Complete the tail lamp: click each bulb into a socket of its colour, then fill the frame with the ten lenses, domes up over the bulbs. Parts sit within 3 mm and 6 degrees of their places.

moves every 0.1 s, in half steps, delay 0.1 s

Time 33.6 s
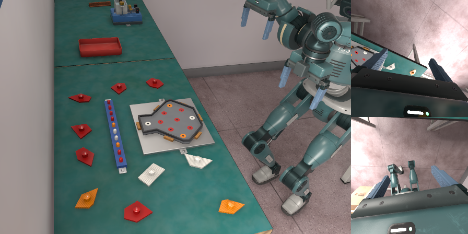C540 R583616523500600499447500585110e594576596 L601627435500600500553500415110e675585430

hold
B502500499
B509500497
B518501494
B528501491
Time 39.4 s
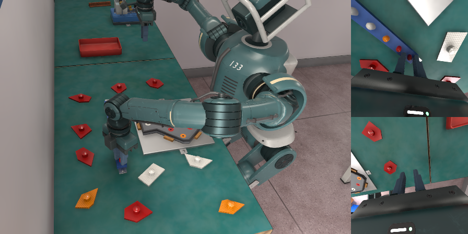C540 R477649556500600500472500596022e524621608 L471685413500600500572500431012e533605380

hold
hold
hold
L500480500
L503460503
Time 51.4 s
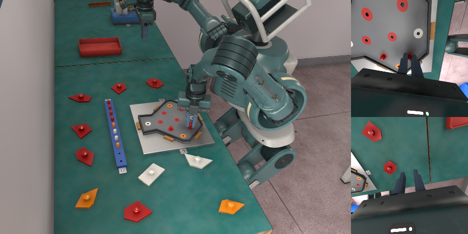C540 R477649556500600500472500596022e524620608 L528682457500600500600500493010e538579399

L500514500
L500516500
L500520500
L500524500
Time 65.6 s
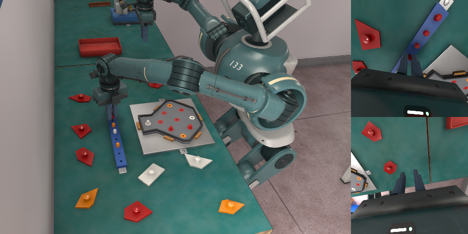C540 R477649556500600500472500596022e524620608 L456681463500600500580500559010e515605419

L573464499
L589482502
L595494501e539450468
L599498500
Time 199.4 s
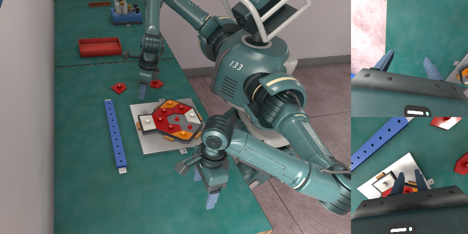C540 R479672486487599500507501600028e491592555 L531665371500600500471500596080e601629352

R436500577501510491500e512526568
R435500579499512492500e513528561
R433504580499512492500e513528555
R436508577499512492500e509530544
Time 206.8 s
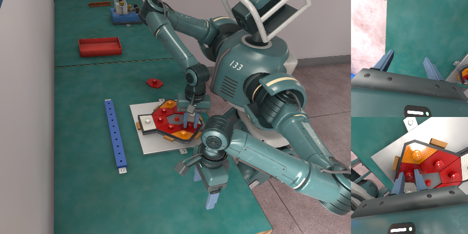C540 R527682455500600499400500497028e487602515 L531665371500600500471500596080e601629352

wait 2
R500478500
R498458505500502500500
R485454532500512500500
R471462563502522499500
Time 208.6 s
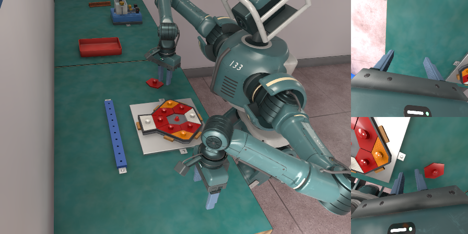C540 R499672515500600499423501564028e503611592 L531665371500600500471500596080e601629352

R461522576503530501500
R471536559503524501500
R482536535502518499500
R492526512500512500500
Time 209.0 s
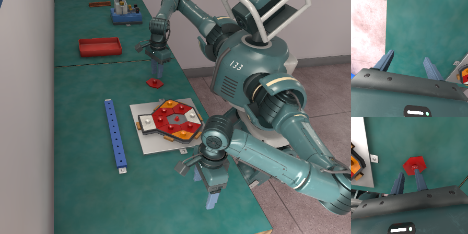C540 R492676529500600500437500577028e512619601 L531665371500600500471500596080e601629352

R498514501
hold
hold
hold
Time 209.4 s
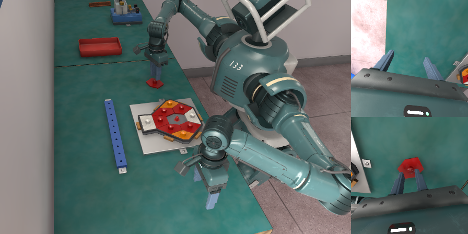C540 R491680530500600500441500581028e513621602 L531665371500600500471500596080e601629352

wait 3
R497518503
R496534506
R498534505e499504498
R500522500
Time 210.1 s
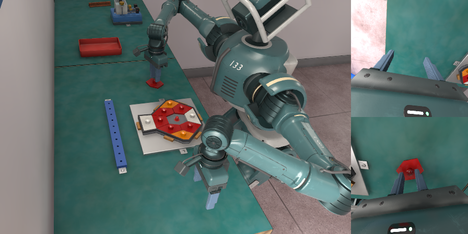C540 R491685531501600500441500581028e513622603 L531665371500600500471500596080e601629352

hold
hold
R500500500
R500500500500500500472
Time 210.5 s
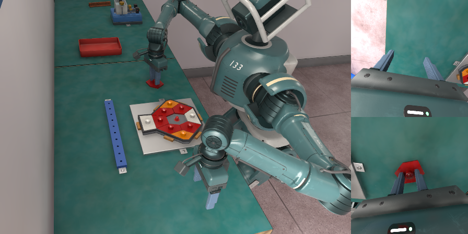C540 R491686531500600500441500581028e512622602 L531665371500600500471500596080e601629352

hold
hold
hold
hold
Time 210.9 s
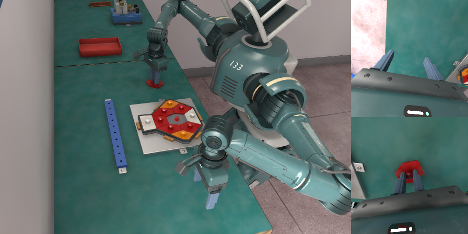C540 R491686531500600500441500581018e512622602 L531665371500600500471500596080e601629352

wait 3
R500478500
R501456497500498500500
R506440483500488500500
R513438463500476500500
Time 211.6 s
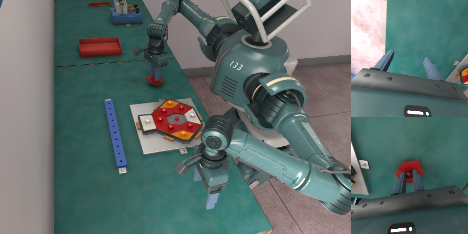C540 R491679530500600500438500578018e512620602 L531665371500600500471500596080e601629352

R524452435500468500500e454442447
R534474416500466500500
R537492408502464499500
R536500406499464498500
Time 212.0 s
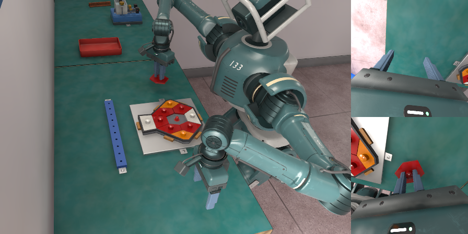C540 R497671516500600500423500563018e504610592 L531665371500600500471500596080e601629352

R535502404497466499500e444462395
R535500404497466499500e453464392
R537500402500464500500e457472386
R537500402499464498500e467482384
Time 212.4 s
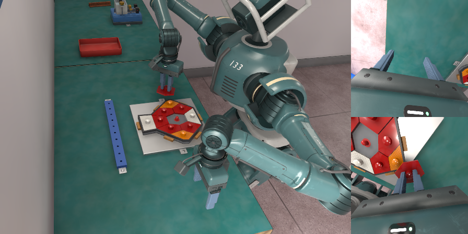C540 R505672492500600501407500538018e489600563 L531665371500600500471500596080e601629352

R535502404497464499500e477488387
R534502405498464501500e485494390
R531506415498468501500e491502400
R528512429499474498500e495510416
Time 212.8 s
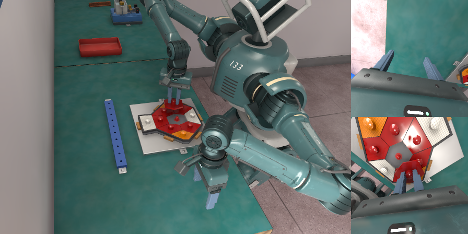C540 R513672472500600501401500512018e485599539 L531665371500600500471500596080e601629352

R517516455499482498500e497510448
R508518477498488501500
R502512493498494501500
hold
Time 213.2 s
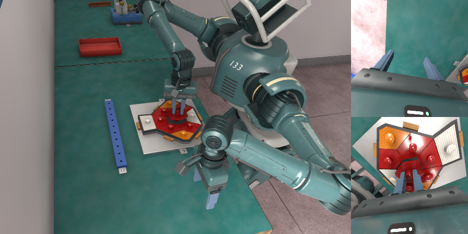C540 R515675466500600500400500502018e485600531 L531665371500600500471500596080e601629352

hold
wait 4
R500508500
R500518500498500501500
R500520500
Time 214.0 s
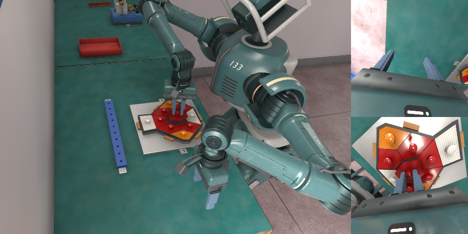C540 R515677466500600500400500502018e484601531 L531665371500600500471500596080e601629352

R500516500
R497514499
R500512500
R500506500
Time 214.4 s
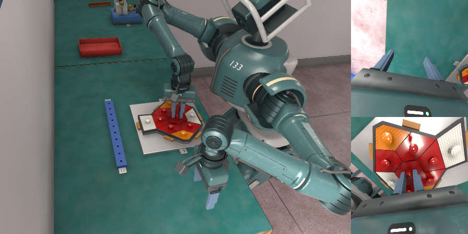C540 R515680466500600499400500502018e484603530 L531665371500600500471500596080e601629352

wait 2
R500500500
R500502500
R500504500
R500504500500500500510
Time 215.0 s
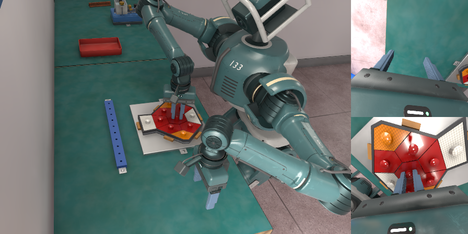C540 R515681466500600499400500502018e483603530 L531665371500600500471500596080e601629352

hold
R500502500
hold
hold
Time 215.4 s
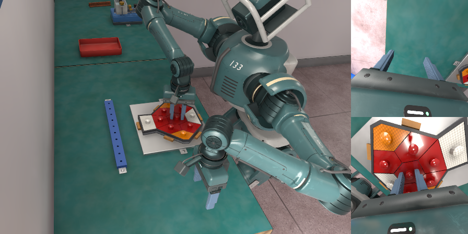C540 R515682466500600499400500502028e483604530 L531665371500600500471500596080e601629352

hold
R500480500
R498458505500502500540
R486450529500512500540
R474458560500526500540e510474580
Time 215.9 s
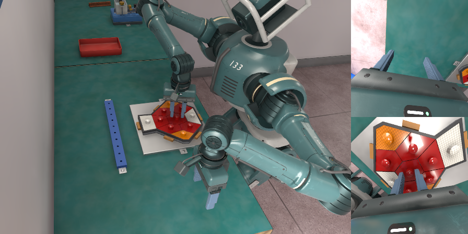C540 R514676467500600499400500504036e484601535 L531665371500600500471500596080e601629352

R466472582500534500539
R462484590500536500500
R461490593502536499500
R459492593503538501500e530508609
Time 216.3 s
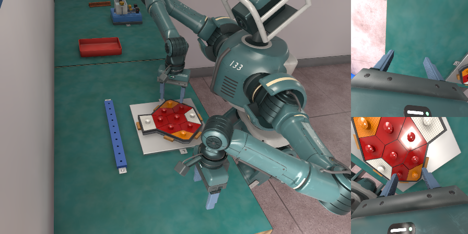C540 R507670484500600499404500528072e487600559 L531665371500600500471500596080e601629352

R459494593503538501500e539512609
R460494595502538499500e545522609
R461492593500536500500
R459492593501538502500
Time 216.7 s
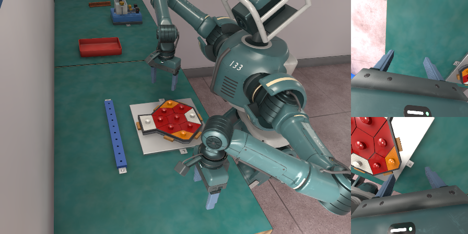C540 R498669505500600499416501554080e497605583 L531665371500600500471500596080e601629352

R459494591503538501500
R459494591502538499500
R459492593502536499500
R459492593502536499500
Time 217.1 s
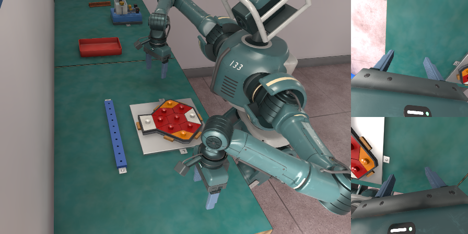C540 R490667525500600499435501576080e511615600 L531665371500600500471500596080e601629352

R457492594503538501500
R457492592503538501500
R462492584503534501500
R467494573502528499500
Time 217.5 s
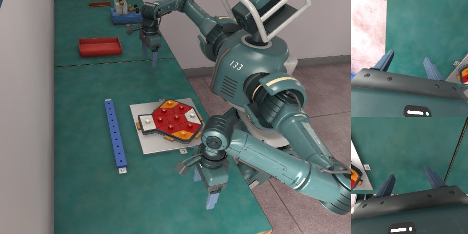C540 R482666545500600499458501591080e522625608 L531665371500600500471500596080e601629352

R473494556501522502500
R480496538501516502500
R490498519
R496500506502502499500
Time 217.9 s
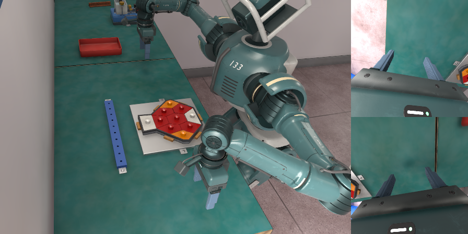C540 R477665556500600499472500596080e526628610 L531665371500600500471500596080e601629352

hold
hold
hold
hold
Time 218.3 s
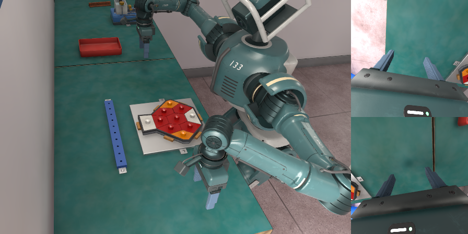C540 R477665556500600500472500596080e526628610 L531665371500600500471500596080e601629352

hold
hold
hold
hold
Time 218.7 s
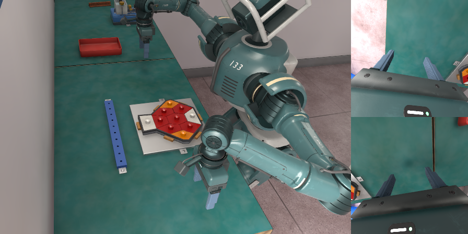C540 R477665556500600500472500596080e526628610 L531665371500600500471500596080e601629352

hold
hold
hold
hold
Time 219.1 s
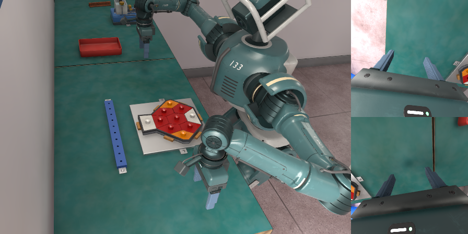C540 R477665556500600500472500596080e526628610 L531665371500600500471500596080e601629352

done
